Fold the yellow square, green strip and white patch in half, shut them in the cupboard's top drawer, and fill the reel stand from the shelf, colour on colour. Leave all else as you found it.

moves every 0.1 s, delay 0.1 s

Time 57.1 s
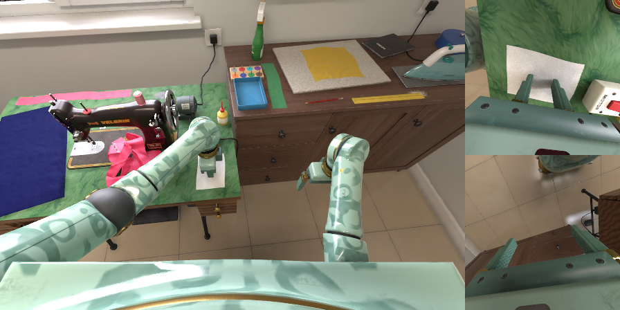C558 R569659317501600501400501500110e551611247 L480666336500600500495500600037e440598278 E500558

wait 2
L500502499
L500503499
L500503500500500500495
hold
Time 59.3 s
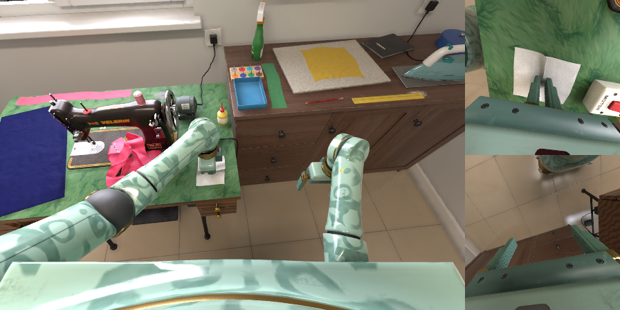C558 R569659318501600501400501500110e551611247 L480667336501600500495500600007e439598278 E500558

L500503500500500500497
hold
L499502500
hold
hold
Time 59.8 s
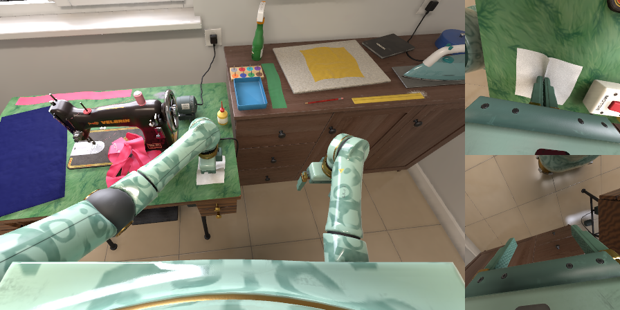C558 R569659318501600501400501500110e551611247 L480667336501600500495500600002e440598278 E500558

hold
hold
hold
hold
hold
hold
L500503499
hold
hold
L499502500
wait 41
L500500499
L500498499
L500493500
L500489500
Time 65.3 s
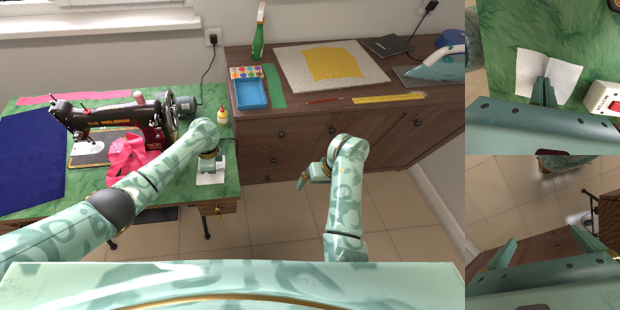C558 R569659317501600501400501500110e551611247 L480667336500600500495500600002e439598278 E500558

R500499499 L499487500
L500487499
L500488498
L500488498
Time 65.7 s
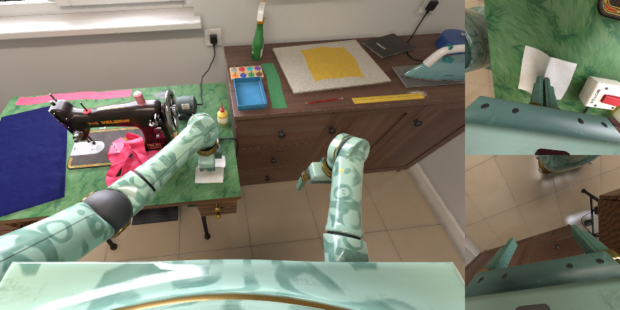C558 R569659317501600501400501500110e551611247 L480661336500600500495500600002e438598277 E500558

L501488497
L501488496
L500489495
L500489494
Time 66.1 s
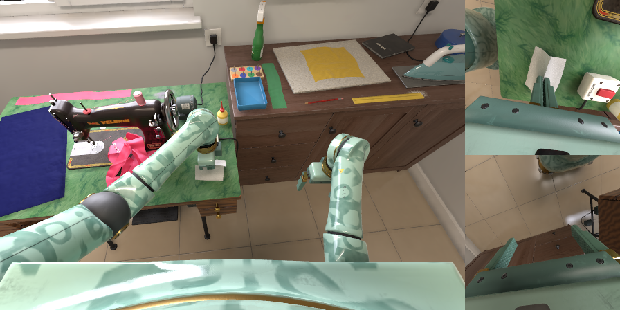C558 R569659317501600501400501500110e551611247 L480656335500600501495499600002e437599276 E500558

L501489494
L501490495
L500492496
L500494497
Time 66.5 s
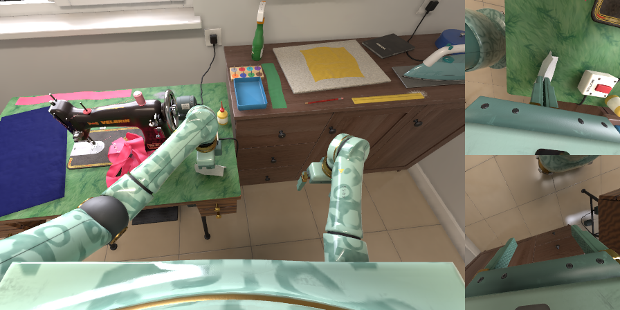C558 R569659317501600501400501500110e551611247 L481652333500600501495499600002e436600275 E500558

hold
hold
hold
hold
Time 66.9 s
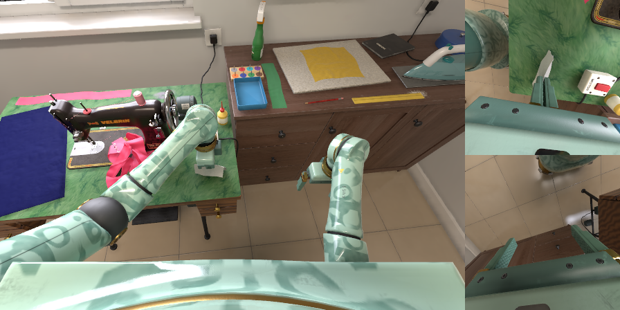C558 R569659317501600501400501500110e551611247 L480650332500600500495500600002e436600274 E500558

hold
hold
hold
L500500501
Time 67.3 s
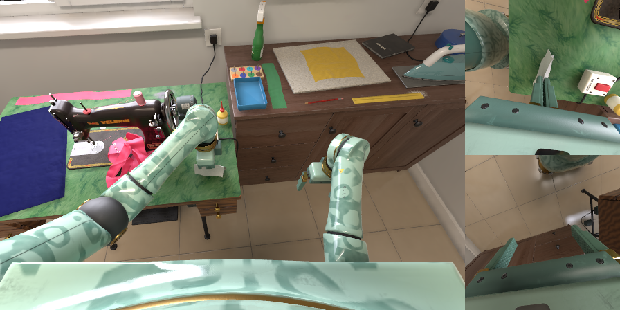C558 R569659317501600501400501500110e551611247 L480650332500600500495500600002e436600274 E500558

L500500503501500500500
L500500506502500500500
L499501509503500500500
L499502511504500500500
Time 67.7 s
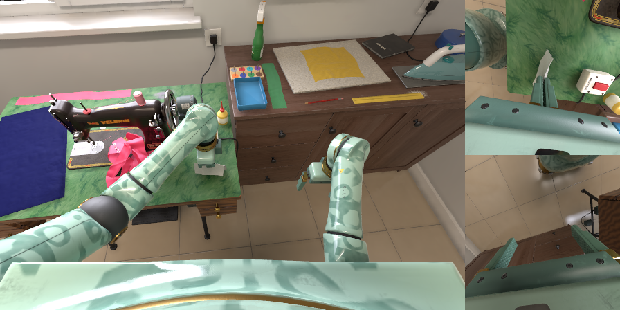C558 R569659317501600501400501500110e551611247 L481650333500600502495498600002e436600275 E500558

L498501513504500501500
L499501513504500501500
L500502513505500500500
L499502512505500500500
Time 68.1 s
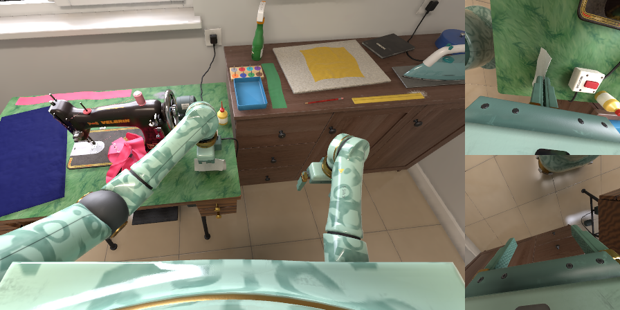C558 R569659317501600501400501500110e551611247 L480651339499600507495493600002e437598277 E500558

L499502510505500500500
L500503506506500500500
L500504502507500501500
L500505497508500501500
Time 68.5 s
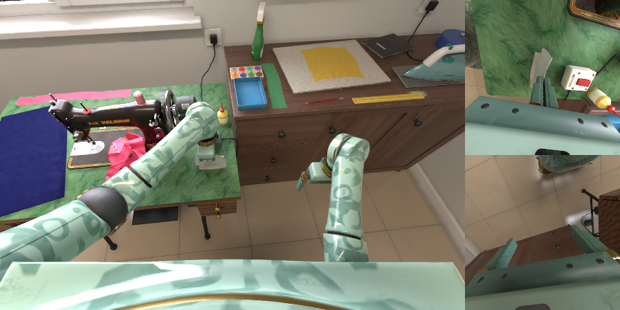C558 R569659317501600501400501500110e551611247 L480653343499599515495485599002e436598278 E500558

L500506495509500500500
L500507493509500500500
L501506493508500500500
L500506492508500501500
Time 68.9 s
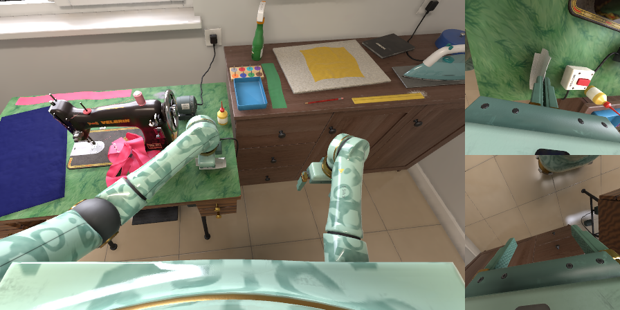C558 R569659317501600501400501500110e551611247 L480655341498596527495473596002e432601273 E500558

L500506492509501501500
L500505492509501500500
L501505491508500500500
L501505491508500500500
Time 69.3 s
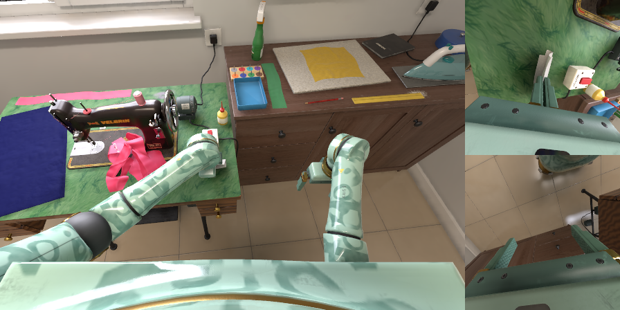C558 R569659317501600501400501500110e551611247 L480658338498592539495461592002e428603267 E500558

L501506491508500500500
L500506491508500501500
L500505490509500501500
L501505490509501500500
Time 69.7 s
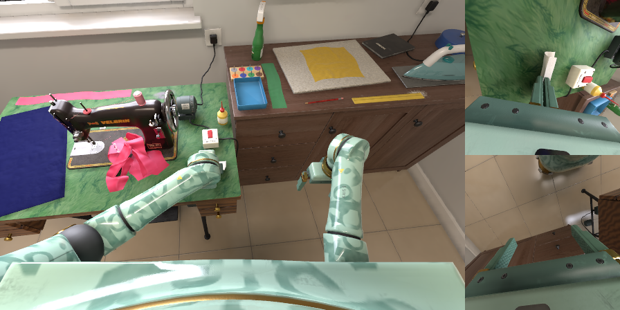C558 R569659317501600501400501500110e551611247 L480660334497587550495450587002e426606262 E500558

L501504491508501500500
L501504491507500501500
L500503492507500500500
L501502494505500500500
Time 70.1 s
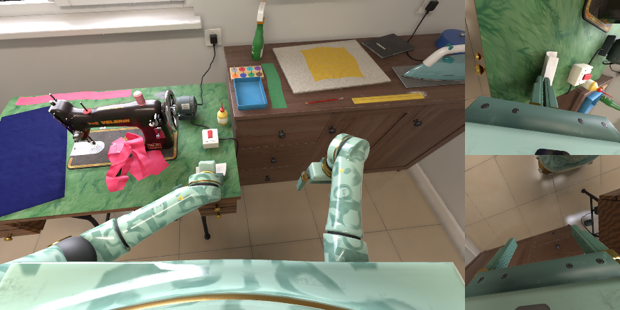C558 R569659317501600501400501500110e551611247 L481662330497580560496440580002e423607257 E500558

L500500497503500500500
hold
L500500499
hold
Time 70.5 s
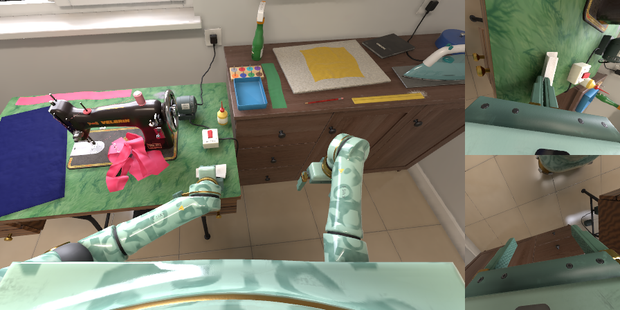C558 R569659317501600501400501500110e551611247 L481663329497577564496436577002e423608255 E500558

hold
L500500500500500500511
hold
hold
hold
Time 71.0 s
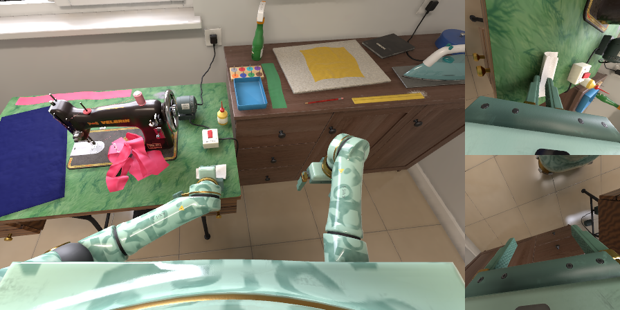C558 R569659317501600501400501500110e551611247 L481663329497577564496436577013e423608254 E500558

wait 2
L500500499
L500499497
L500498494
L500498492
L501497491
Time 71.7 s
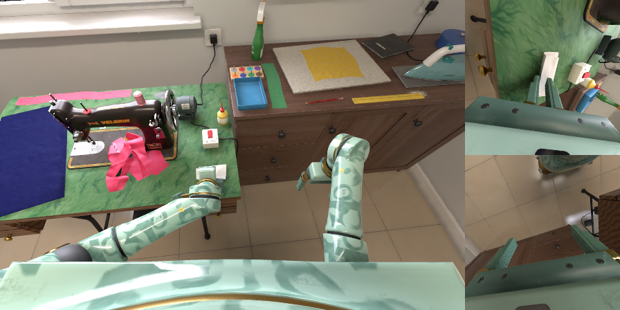C558 R569659317501600501400501500110e551611247 L481663327497577564496436577013e422608254 E500558

L501497490
L500497489
L500498493
hold
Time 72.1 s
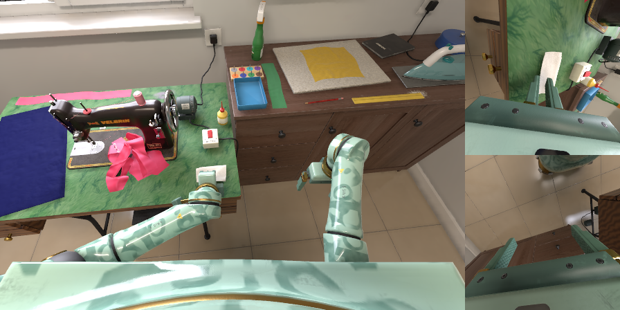C558 R569659317501600501400501500110e551611247 L481661323497577564496436577013e421609250 E500558

hold
L501495497500500500504
L502489494500500500511
L503484491498500500500
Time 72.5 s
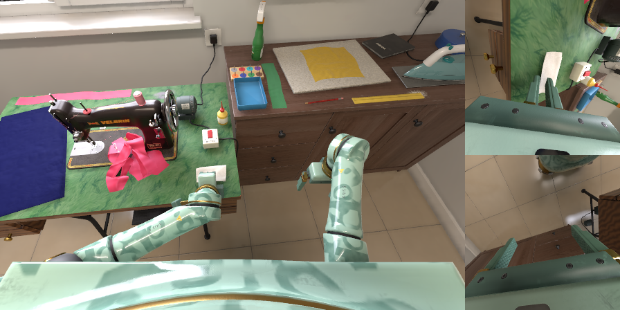C558 R569659317501600501400501500110e551611246 L481660322497577564496436577017e421609250 E500558

L503480491497500500504
L504478493495500500500
L505479495492500500503e510502502
L506479498489499500500e516502505
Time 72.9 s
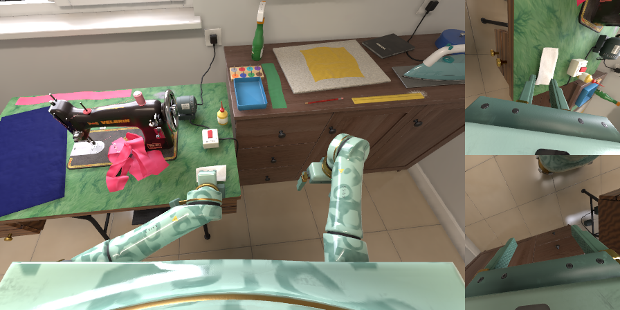C558 R569659317501600501400501500110e551611247 L482652319497580560496440580028e422609247 E500558

L506478500488499500503
L506478500487500500500
L505479500487500500500
L505482500489499500500
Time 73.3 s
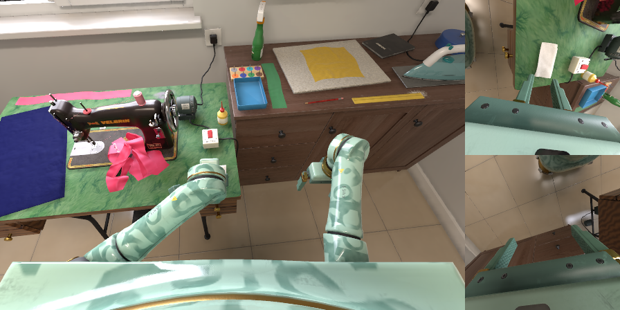C558 R569659317501600501400501500110e551611247 L485643318498589546496454589034e431610249 E500558

L504486500492499500500
L502492500495500500500
L500497500498500500503
hold
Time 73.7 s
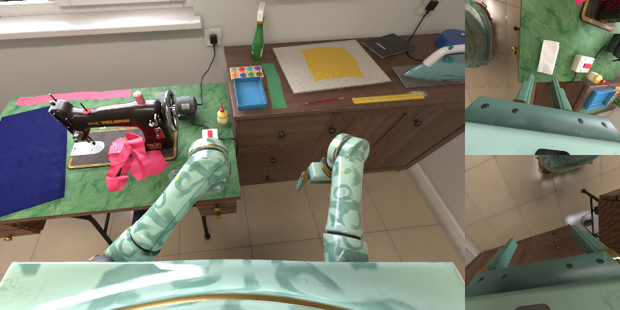C558 R569659317501600501400501500110e551611247 L486637318498594534496466594034e440610250 E500558

L500500500
hold
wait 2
E492499
E471495
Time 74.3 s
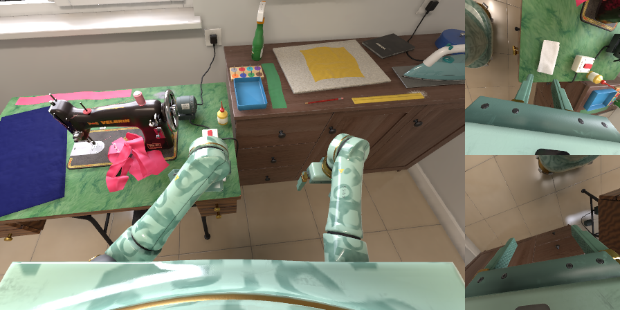C558 R569659317501600501400501500110e551611247 L486637318498594534495466594037e441610250 E500558

E440490
E406484
E379480
E364477
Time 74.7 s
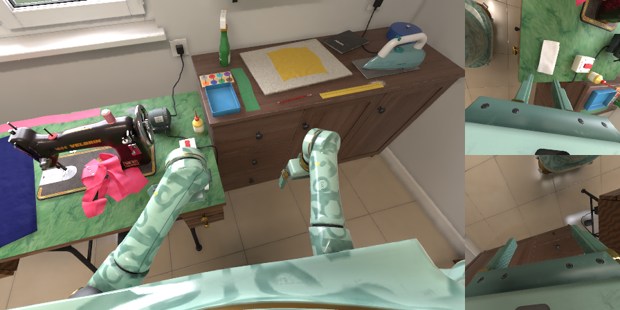C556 R549660329500600501402501479110e547611257 L468638313491594533476466591037e438611237 E488556

E361477
E372479
E395483
E428488
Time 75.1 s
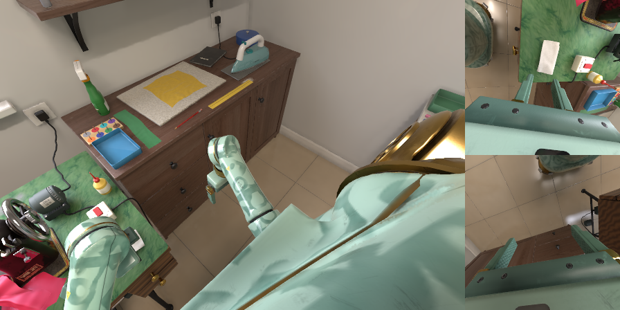C551 R486662340500600501430501429110e524613278 L428640281474594522430466562037e444613201 E454550

hold
hold
hold
hold
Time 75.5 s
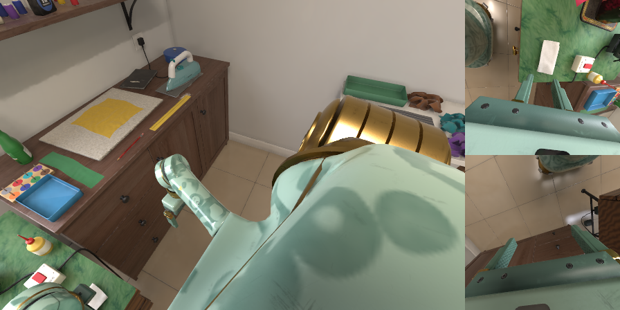C548 R460662333500600501450501414110e512614282 L417641262470594515417466543037e453614188 E440548

hold
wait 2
R499499499500499500500
R497497497500497500495 L499499500
R494495495500493500500 L497498500500500499500
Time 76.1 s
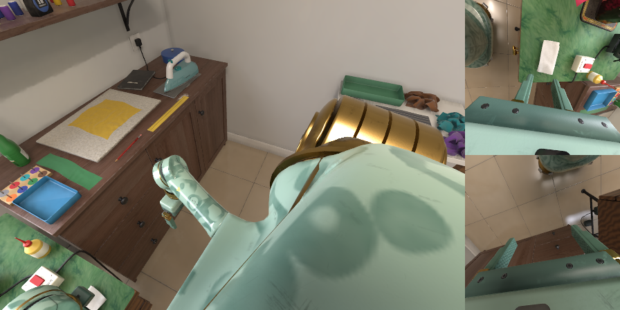C548 R459662332500600501451501413110e512614282 L417641261470594515416466543037e453614188 E440548

R492493494500490500490 L496497500499501498500
R490491492500488500500 L495496500499501497500
R489489491500487500495 L494496500499500497500
R489489490500487500500 L494496500498500498500
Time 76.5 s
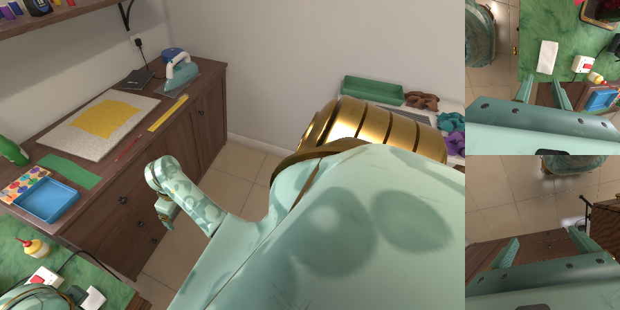C548 R455659329500600501465501406095e511614283 L415639261473595514416469544037e453614190 E440548

R488490490500487500495e499499509 L495496500498500498500
R488490490500486500500 L494496499499500497500
R489490490499486500495 L494496500499501497500
R489489490499487500500 L494496500499501497500
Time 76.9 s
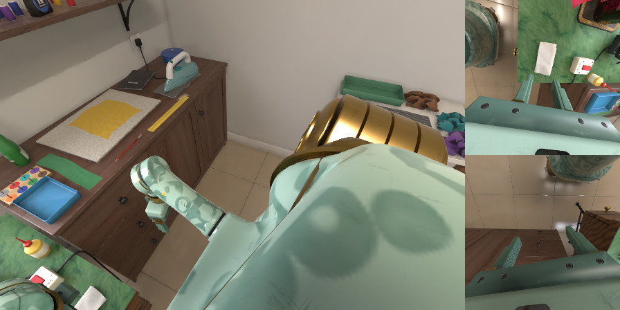C548 R450655325500600501485501401085e511614286 L412638261477597512415474545037e452613193 E440548

R489489491500487500495 L494496500498500497500
R488490491500486500500 L494496500498500498500
R488490490499486500495 L494495500499500498500
R488489490499486500500 L494495500499500497500
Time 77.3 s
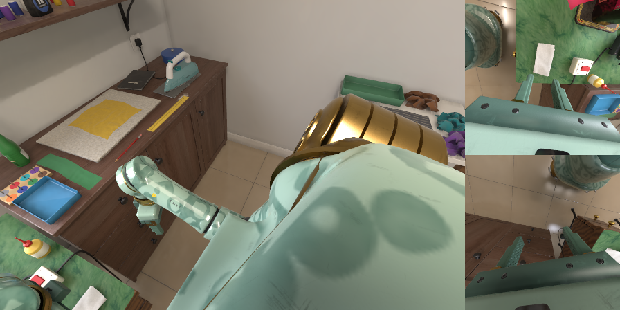C548 R444650321500600501506501400075e509613290 L409636261481598510414478546037e451612197 E440548

R489489490500487500495e495497513 L494496499498501497500
R489490490500487500500e494497513 L495496500498501498500
R489490490499486500495e493496512 L494496500499500498500
R488489490499486500500 L494496500499500497500
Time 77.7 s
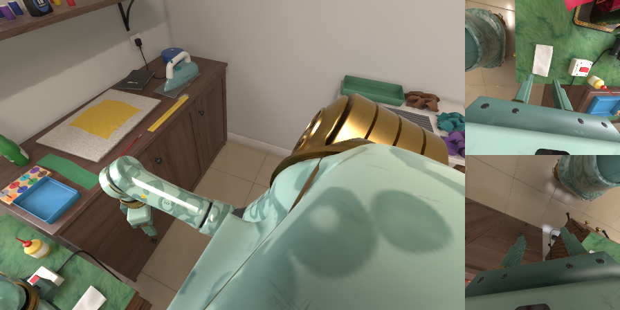C548 R439645316500600501527501404065e506612295 L407635261485599508414483548037e451610201 E440548

R488489490500487500496 L495496500499500497500
R488490490500487500500 L495496500499500498500e494496506
R488489490499486500495 L494495500498501498500e492496505
R488489490499486500500 L494496499498501497500e492495506
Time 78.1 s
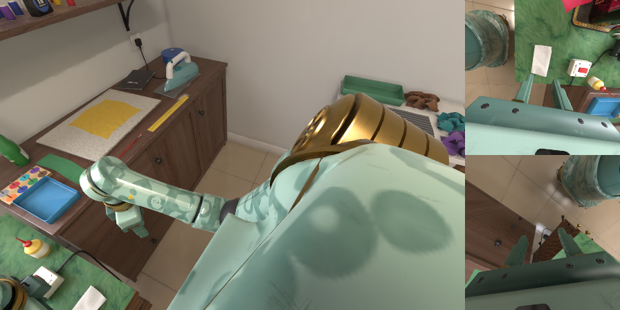C548 R434641312500600501546501411056e502609299 L404633261489599506413487548037e449609204 E440548

R489490491500487500495 L494496500499500497500e493495506
R489490491500487501500 L494496500499500498500e495495507
R489489490499486501495 L495495499499500498500e497496509
R488489490499486500500 L495495499498500497500e496495509
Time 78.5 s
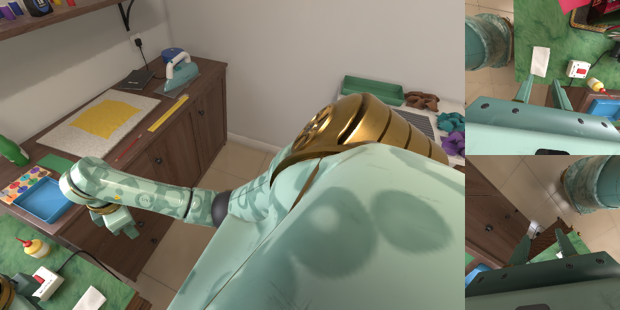C548 R428636308500600500563501423046e498607303 L401632261493600504413492549037e446607207 E440548

R489490491500488500500 L494496500498500497500e493495506
R493493494500492500500 L496497500e485497495
Le475499482
L500499499e468496475
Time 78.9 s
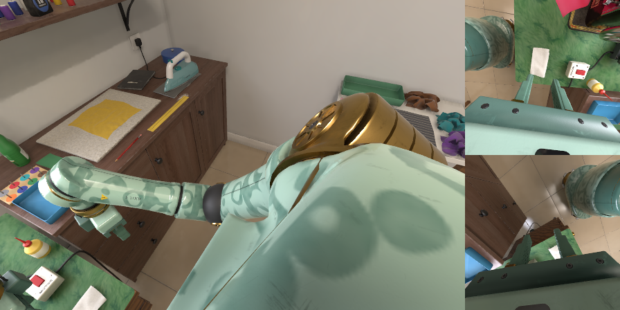C548 R425633305500600500575500433046e493603305 L400630261496600502413495549037e443605208 E440548

Le463492474
L499500500e461487474
Le461483476
Le462479478
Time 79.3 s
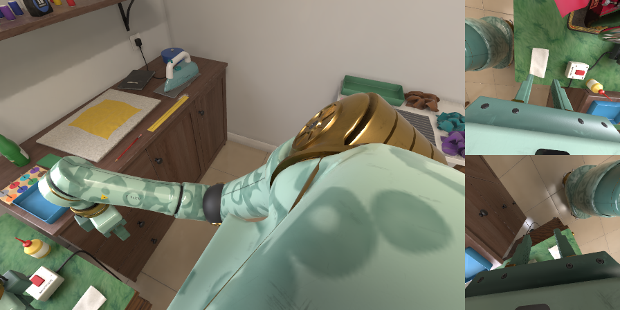C548 R425633305500600500574500433046e493603305 L400630262495600502413495550037e428602198 E440548

L500499499e464476481
R500499500500500500495 L499499499e468474484
R496496496500495500500 L497498499e479480491
R491492492500489500496 L496496499500500497500
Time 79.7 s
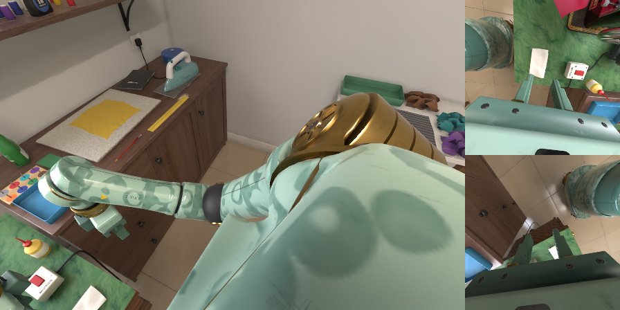C548 R424633305500600500575500434041e493603306 L399630261496600502413495550037e413592191 E440548

R489491491500488500500 L496496500
R490491493500489500500 L495497500499500498500
R494493495500492500500 L497498500499500498500
R497496496499495500500 L498498500
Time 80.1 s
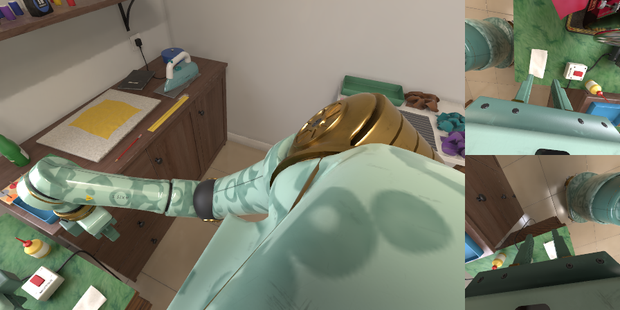C548 R420629301500600500585500448037e488600306 L397629261499600500413499550037e410588191 E440548

hold
hold
R500499500
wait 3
E506499
E526497
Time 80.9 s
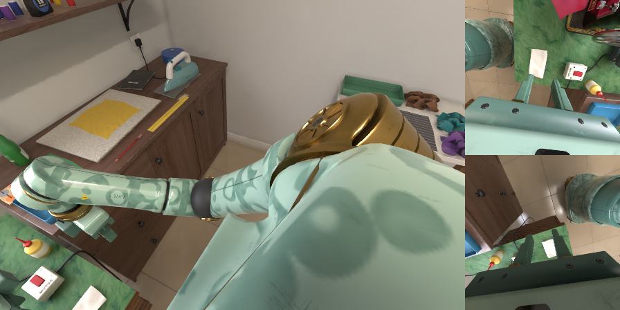C548 R419629300500600500587500450037e487599307 L397629261500600500413500550037e409588191 E440548

E557494
E591491
E618489
E636487
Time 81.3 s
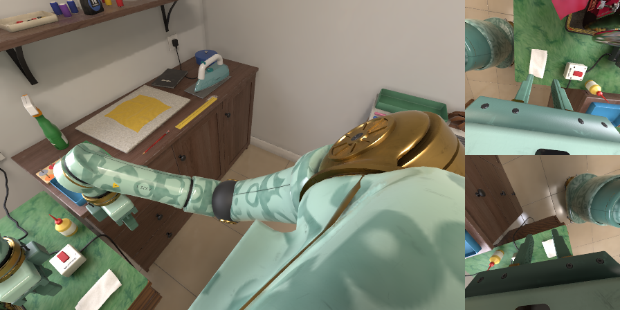C547 R435629314500600500575500434037e503600307 L405629280500600500425500566037e403588209 E451547

E639486
E630487
E608489
E576493
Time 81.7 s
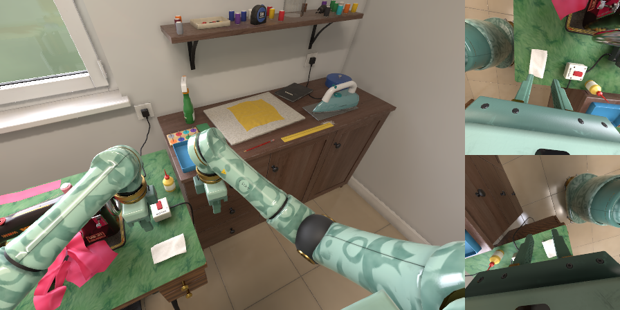C544 R493630334500600500526500403037e546601291 L450630323500600500474500596037e409589264 E485543

hold
hold
hold
hold
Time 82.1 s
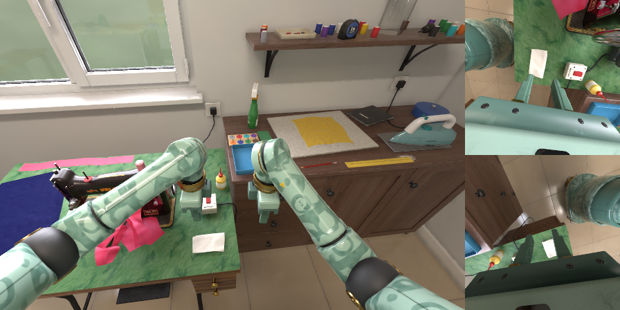C542 R521631332500600500500500400037e560602276 L476631332500600500499500600037e421590286 E500542

hold
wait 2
B501498500
B503491500
B505482500
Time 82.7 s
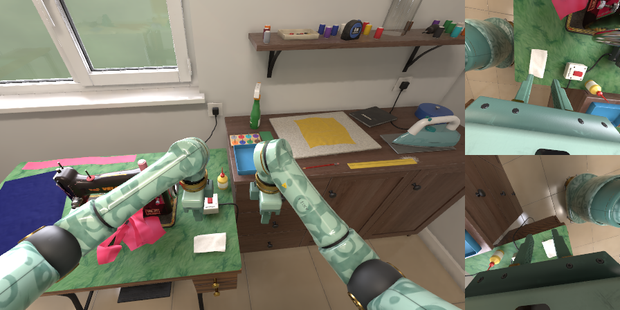C542 R521631332500600500500500400037e561602276 L476631332500600500500500600037e422590286 E500542

B508472500
B512462500
B515453500
B516447500
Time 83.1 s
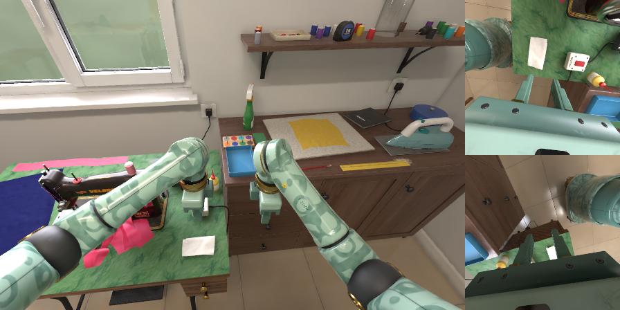C542 R522631332500600500500500400037e561602277 L477631332501600501500499600037e422590286 E500542

B518442500
B519437500
B519436500
B520436499
